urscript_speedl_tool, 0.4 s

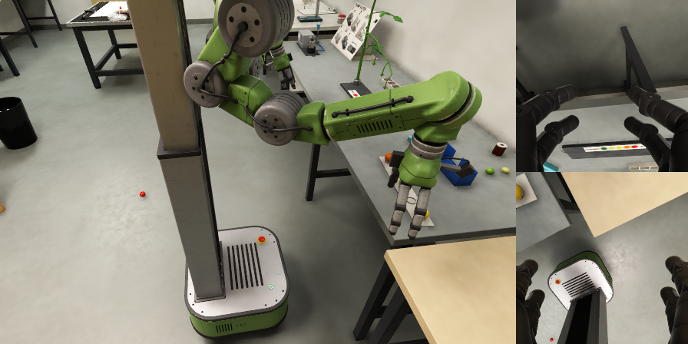R 313 478 462, 0 100 0, -30 0 -95, 126, tips 18 -74 147, 18 74 147, -18 74 147, -18 -74 147. L 142 561 1322, 37 93 -2, 6 -1 100, 51, tips 18 34 147, 18 -33 147, -18 -33 147, -18 33 147. Base. Camera 1456, -1 63 77, 100 1 0

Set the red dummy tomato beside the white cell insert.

speedl(in_tool([-0.001, -0.003, -0.001, 0.00, 0.00, 0.00]), a=5) # right
rq_move(0) # right
set_thumb([0.000, 0.000, 0.000]) # right
set_index([0.000, 0.000, 0.000]) # right
set_middle([0.000, 0.000, 0.000]) # right
set_ring([0.000, 0.000, 0.000]) # right
speedl(in_tool([0.001, 0.003, 0.001, 0.00, 0.00, 0.00]), a=5) # left
rq_move(152) # left
set_thumb([0.000, 0.000, 0.000]) # left
set_index([0.000, 0.000, 0.000]) # left
set_middle([0.000, 0.000, 0.000]) # left
set_ring([0.000, 0.000, 0.000]) # left
set_base([-0.026, 0.107, 0.314])
